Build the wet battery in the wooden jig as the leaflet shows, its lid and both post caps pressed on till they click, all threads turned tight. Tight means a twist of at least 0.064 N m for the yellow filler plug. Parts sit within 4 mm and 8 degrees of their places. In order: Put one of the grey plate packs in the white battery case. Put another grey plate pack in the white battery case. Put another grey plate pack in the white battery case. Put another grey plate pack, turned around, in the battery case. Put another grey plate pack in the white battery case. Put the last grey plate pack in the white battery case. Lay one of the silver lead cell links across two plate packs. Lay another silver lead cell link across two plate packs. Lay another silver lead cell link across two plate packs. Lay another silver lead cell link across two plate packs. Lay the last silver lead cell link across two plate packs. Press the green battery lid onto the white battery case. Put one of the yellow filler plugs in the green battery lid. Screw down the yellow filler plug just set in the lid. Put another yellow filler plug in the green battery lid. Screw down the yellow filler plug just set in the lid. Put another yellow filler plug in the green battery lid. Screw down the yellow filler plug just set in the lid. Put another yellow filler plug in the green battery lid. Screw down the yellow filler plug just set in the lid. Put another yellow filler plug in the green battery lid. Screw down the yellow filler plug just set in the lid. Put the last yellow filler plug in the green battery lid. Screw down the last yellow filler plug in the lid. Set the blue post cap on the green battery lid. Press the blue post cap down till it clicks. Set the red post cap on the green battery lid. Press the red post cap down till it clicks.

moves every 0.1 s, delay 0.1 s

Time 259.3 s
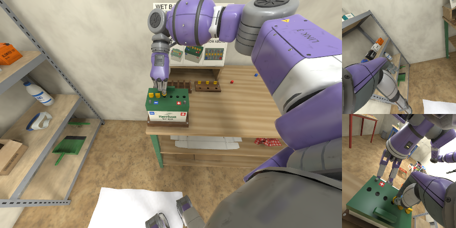C553 R495583343500600500490500400000t515540624i516556625m506545563r490543555e552524329 L381569248500600500546500411096t515512623i521394624m504394625r487393622e403569171 E473553

hold
hold
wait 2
R500501500
R500503500500502500500
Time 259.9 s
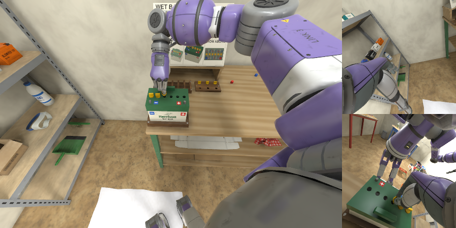C553 R494583343500600500490500400000t515540624i516556625m506545563r490543555e552524329 L381569248500600500546500411096t515512623i521394624m504394625r487393622e403569171 E473553

R500505500500503500500
R501505500
R501505501
R501506501
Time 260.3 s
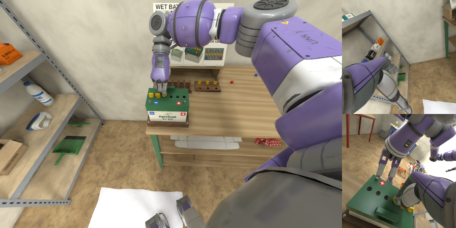C553 R495585343500600500488500401000t515540624i516556625m506545563r490543555e553525329 L381569248500600500546500411096t515512623i521394624m504394625r487393622e403569171 E473553

R501505500
hold
hold
R501500500500514500500
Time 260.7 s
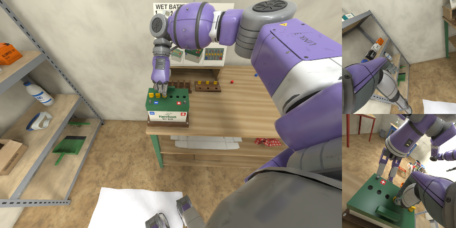C553 R495587344500600500488500401000t515540624i516556625m506545563r490543555e553526329 L381569248500600500546500411096t515512623i521394624m504394625r487393622e403569171 E473553

R501500500500529500500e525498497
R501500500500542500500
R501501499500553500500e548495488
R500501499500558500500t504513496
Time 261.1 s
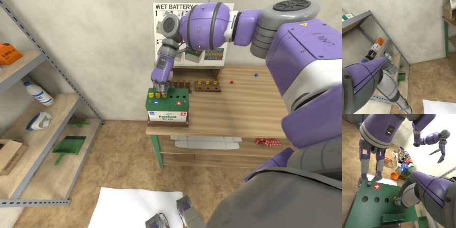C553 R495587343501600500444500417000t514540624i516555625m506545563r490543555e563526327 L381569248500600500546500411096t515512623i521394624m504394625r487393622e403569171 E473553

R500501499500558501500
R500501500500551501500e537490483
R500501500500543501500e523484487
R500501500500540500500
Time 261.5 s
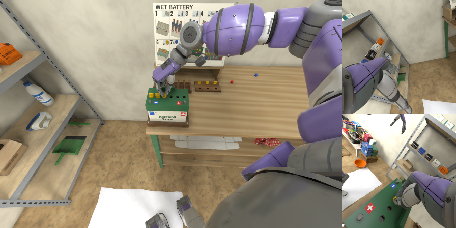C553 R495586343500600500402500482000t514540624i516555625m506545563r490543555e581522320 L381569248500600500546500411096t515512623i521394624m504394625r487393622e403569171 E473553

R500501500500537500500
R500501499500534500500e507496495
R500501499500534500500e507508497
R500501499500536500500e503515500
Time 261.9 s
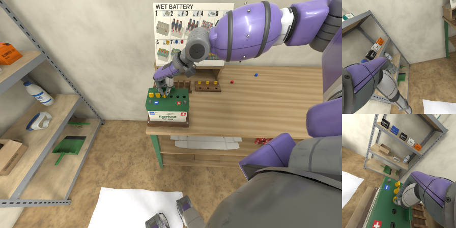C553 R495587343500600500406501534000t514540624i516556625m506545563r490543555e586517317 L381569248500600500546500411096t515512623i521394624m504394625r487393622e403569171 E473553

R500501500500541500500
R499501500501546500500
R499501501501551500500
R499501501500556500500e456499520
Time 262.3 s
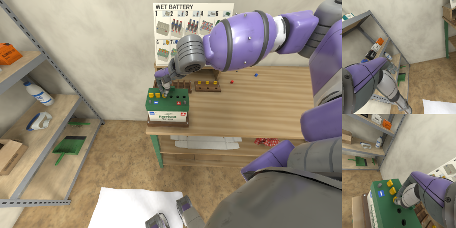C553 R494587343500600500443500582000t514540624i516556625m506545563r490543555e584522319 L381569248500600500546500411096t515512623i521394624m504394625r487393622e403569171 E473553

R499501501500559499500
R499501501500557499500
R499500501501537499500e462501510
R500500500501515499500
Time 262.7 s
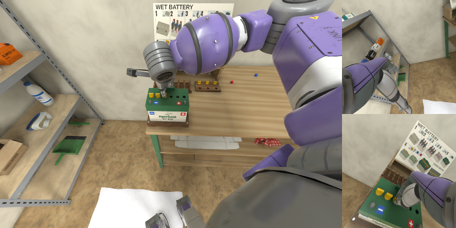C553 R494587343499600500520500598000t514540625i516555625m506545563r490543555e565522327 L381569248500600500546500411096t515512623i521394624m504394625r487393622e403569172 E473553

R500500500500503499500
hold
R500500500500499499500t504511496i502490496
R500499500500489500500t502504499i501496499
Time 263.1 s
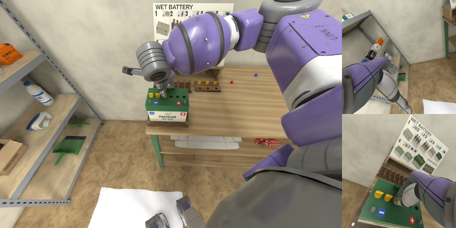C553 R494587343500600500526500597000t514539625i516555625m506545563r490543555e560522328 L381569248500600500546500411096t515512623i521394624m504394625r487393622e403569171 E473553

R500497501499476500500t500499500i500501500
R501494501499460500500t500499500e540496488
R501492501500447500500t500499500i500502500e550496482
R502493500500444500500t500499500i500502500e551499479
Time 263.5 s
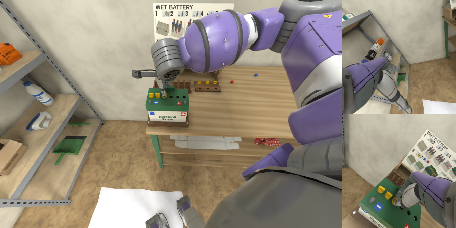C553 R494586344500600499482501598000t515537625i516556625m506545563r490543555e569521325 L381569248500600500546500411096t515512623i521394624m504394625r487393622e403570171 E473553

R502497499500447501500t500495500i499505500m500500501r500500501e538500481
R501497500500451501500m500498504r500499505
R500499500499457501500t500496499m500499503
R500499501499461501500m500499507r500499505
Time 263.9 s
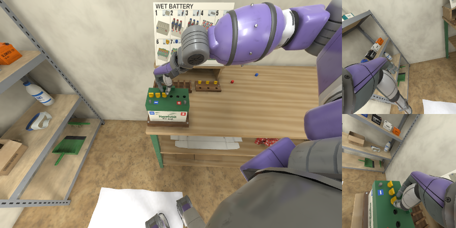C553 R494583343501600500419501559004t514533625i516561625m506544566r490542558e586520317 L381568248500600500546500411096t515512623i521394624m504394625r487393622e403569171 E473553

R500500501500463500500m500500505r500499505e500500500
R500500501500462500500m500500503r500499505
R499500500500462501500m500500502r500499504e492511506
R500501500500459501500m500500502e485522510
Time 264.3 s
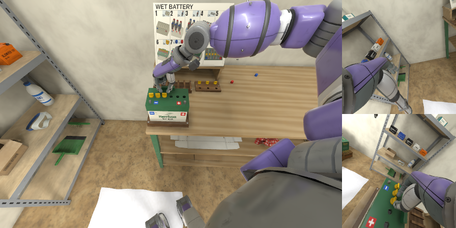C553 R494583344501600500400501508006t515532624i515562625m507543571r490541565e586521317 L381569248500600500546500411096t515512623i521394624m504394625r487393622e403569171 E473553

R500500500500452500500
R500501499500443500500m500500502
R499501499500439500500m500500502
R499503499500438500500
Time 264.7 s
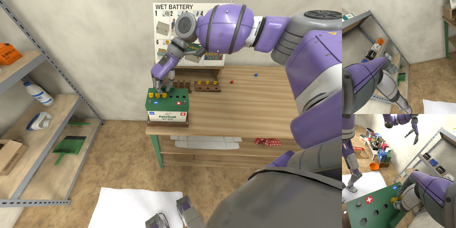C553 R494584344500600500421500439006t515532624i515562625m507543573r490540566e576528323 L381569248500600500546500411096t515512623i521394624m504394625r487393622e403569171 E473553

R500505500500440499500e443500514
R500506500500444499500e446496510
R500503501501467499500e469496504
R501501500501488499500
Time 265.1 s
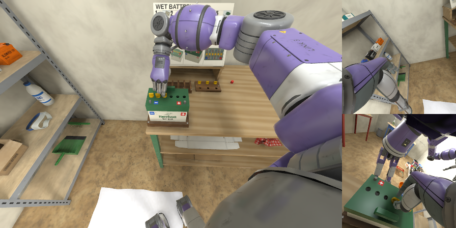C553 R494586343499600499490499400006t515532624i515562625m507543574r490540566e554530329 L381569248500600500546500411096t515512623i521394624m504394625r487393622e403569171 E473553

hold
hold
hold
R499500501i500499500
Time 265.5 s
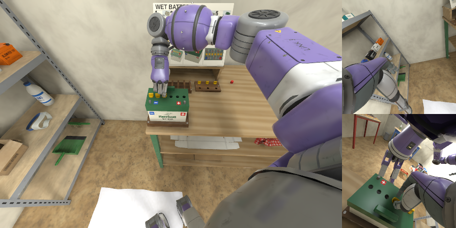C553 R494586343500600500495499400006t515532624i515562625m507543574r490540566e551530329 L381569248500600500546500411096t515512623i521394624m504394625r487393622e403569171 E473553

R500502501500501500500t501504500i501495500
R500504500500504500500
R500504500500513500500t500504500i500495500
R500501500501522500500t500504500i500495500
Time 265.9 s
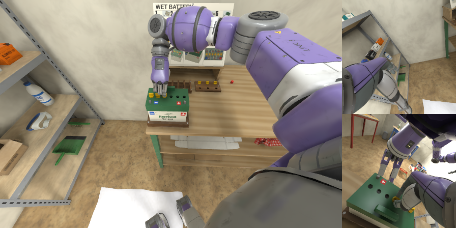C553 R494587343500600500490500401000t515535624i516557626m507543574r490540566e552530329 L381569248500600500546500411096t515512623i521394624m504394625r487393622e403569171 E473553

R500500500501535500500e532498495
R500501500500547500500t500504500i500500499
R501501501500552500500t501502499i501495498
R501501501500553500500t501507498i501490497m500500498r500500498e547495485
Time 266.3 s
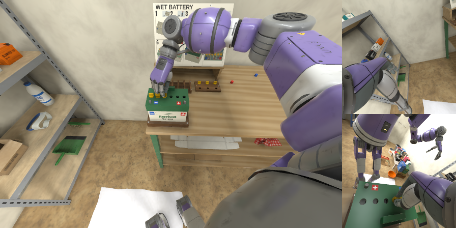C553 R494587344501600500438501422000t514537625i516556626m507543574r490540566e564530327 L381569248500600500546500411096t515512623i521394624m504394625r487393622e403569172 E473553

R500500500500553501500t502510496i502485495m500500497r500500497
R501501500500554501500t502511496i503484495m500500497
R501501501500548501500t502512496i502486495m500500497r500500497e528490485
R501501500500542500500m500500497r500500497
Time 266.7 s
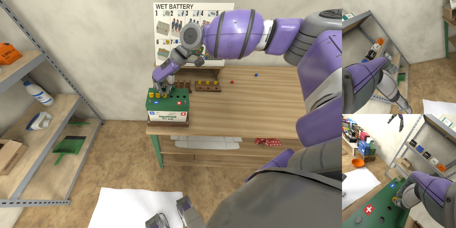C553 R494587343501600500401501487000t514538624i516555626m507543571r490540563e582527320 L381568248500600500546500411096t515512623i521394624m504394625r487393622e403569171 E473553

R501501500500540500500m500500497
R501501500500539500500m500500497r500500497
R501501500500538500500
R501501500500541499500m500500497r500501497
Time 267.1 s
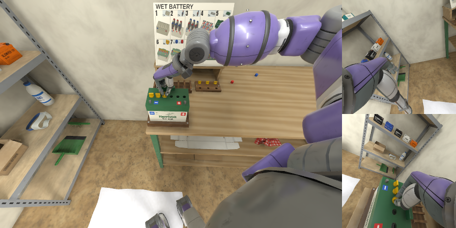C553 R494587343500600499410500544000t514538624i516555626m507543567r490540560e588524317 L381569248500600500546500411096t515512623i521394624m504394625r487393622e403569171 E473553

R500501500501544499500
R500501500501549500500t503511496m500500497r500501498
R500501500501551500500
R500501500500553499500e455501520
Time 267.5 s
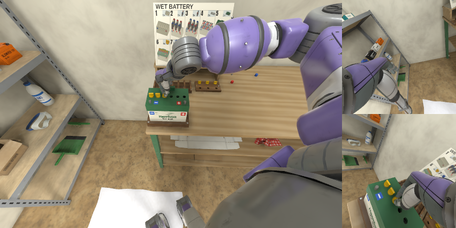C553 R494587343499600500456500590000t514538624i516554626m507544564r490542557e582525320 L381568248500600500546500411096t515512623i521394624m504394625r487393622e403569171 E473553

R500501500500554499500m500501499r499501499
R499500499500546499500
R499500499501525499500
hold
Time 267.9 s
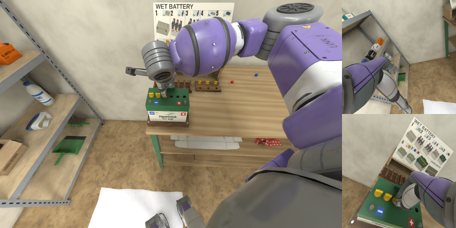C553 R494587343499600500524500597000t514537624i516554626m507544563r489543556e565527327 L381568248500600500546500411096t515512623i521394624m504394625r487393622e403569171 E473553

hold
Rt504511497i502489496
R500500500499495499500t502506498i501494498
R500498500499484499500t500501500i500499500e513494496
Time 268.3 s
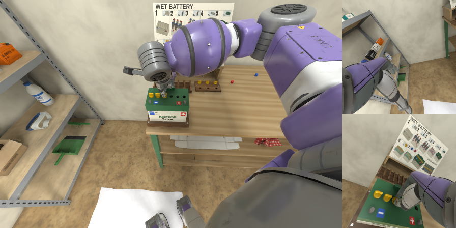C553 R494587343500600501526500597000t514537624i516554626m507545563r489543556e562527327 L381568248500600500546500411096t515512623i521394624m504394625r487393622e403569171 E473553

R499496500499470500500t500499500i500501500
R500493500500455501500t500498500i500501500
R501493500500445500500t500498500i500502500e551496480
R501494500500445500500t500497500i500502500e543495480
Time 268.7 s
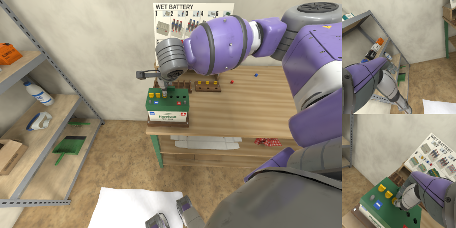C553 R494586343500600500475501597000t514536624i516556626m507545563r489543556e573526324 L381569248500600500546500411096t515512623i521394624m504394625r487393622e403569171 E473553

R500496500499448501500t500496500i499506499m500500502r500499503e534494482
R500499500499454501500t500498500i499505499m500497504r501498506e520496488
R500498501500459501500m500499507r501498508
R501500501500461501500t501500500m500500504
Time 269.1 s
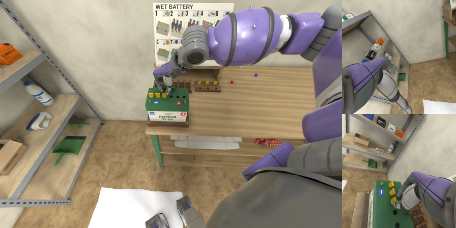C553 R494584343501600500416501555005t514532624i515561625m507543566r490541560e587523317 L381569248500600500546500411096t515512623i521394624m504394625r487393622e403569171 E473553

R500499501500461501500m500500503r500500504
R500500501500461500500m499500502e490501506
R500500500500459500500r500500502
R500500500499455500500m500500502
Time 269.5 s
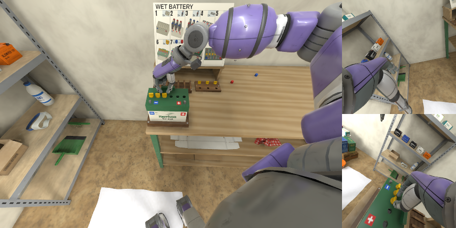C553 R494584344501600500400501501005t515533624i515562625m506543570r490541565e586524318 L381569248500600500546500411096t515512623i521394624m504394625r487393622e403569171 E473553

R500501499499448500500m500500502e467508517
R499501499500444501500m500500502
R499502500500440501500m500500502e449505518
R499504500500440500500m500501502
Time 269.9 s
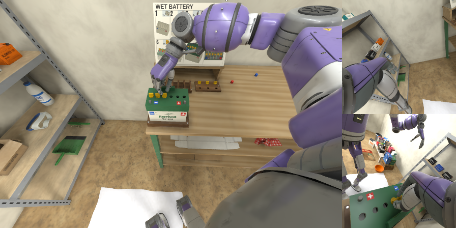C553 R494584343500600500428500431005t515533624i515562625m506543572r490540566e573527324 L381569248500600500546500411096t515512623i521394624m504394625r487393622e403569171 E473553

R499505500500439499500
R500506499500455499500e458502507
R500503499500478499500
hold
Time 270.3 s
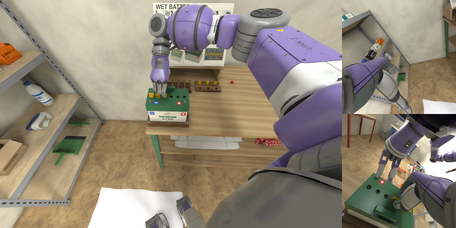C553 R494586343499600499492499400005t515533624i515562625m506544574r490540566e553529329 L381569248500600500546500411096t515512623i521394624m504394625r487393622e403569171 E473553

R501499501
hold
hold
hold
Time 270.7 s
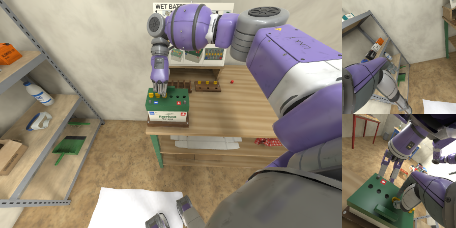C553 R494586343500600499494499400005t515533624i515562625m506544574r490540566e551528329 L381569248500600500546500411096t515512623i521394624m504394625r487393622e403569171 E473553

R501502500501501500500t500503500i500497500
R501504500501504500500t500504500i501496500
R500504500500512500500t500504500i501496500
R500501500500523500500t500504500i501496500
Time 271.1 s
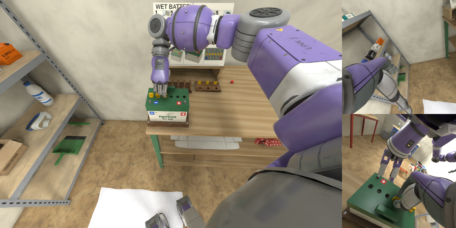C553 R494587343500600500489500401001t515535624i516559625m506544574r490540566e552529329 L381569248500600500546500411096t515512623i521394624m504394625r487393622e403569171 E473553

R500500500500539500500t500504500i500496500e535499494
R501501500500552500500t500504500i500499500
R501501500500558500500t500502499i500498499e553495485
R500501500500559501500t501506497i501492497m500500498r500500498
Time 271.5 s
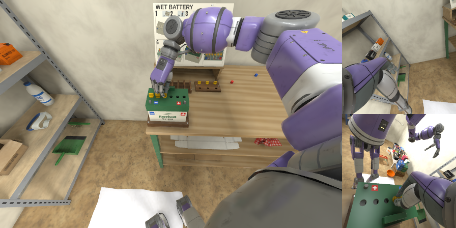C553 R494588344501600500433501425000t515538625i516558626m506544574r490540566e565529327 L381569248500600500546500411096t515512623i521394624m504394625r487393622e403569171 E473553

R500501500500553501500t502510496i502487495m500500497r500500497
R500500500500548501500t502512496i502487495m500500497e532487484
R500500500500545500500m500500497r500500497
R501500500500540500500t502510497i502490497m500500497r500500497
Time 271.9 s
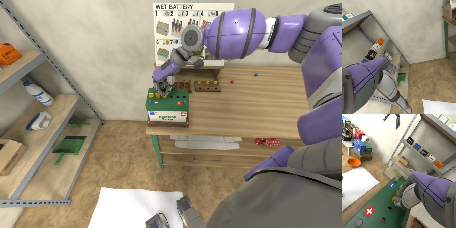C553 R494587343501600500400501493000t515538624i516556625m506544571r490540563e583525320 L381569248500600500546500411096t515512623i521394624m504394625r487393622e403569171 E473553

R501501500500537500500t502508497i501492497m500500497
R500501500500536500500t502509497i501490497m500500497r500500497
R500501499500538500500t502511497i501489496m500500497
R500501500500540500500t502512496i502488496m500500497r500501497
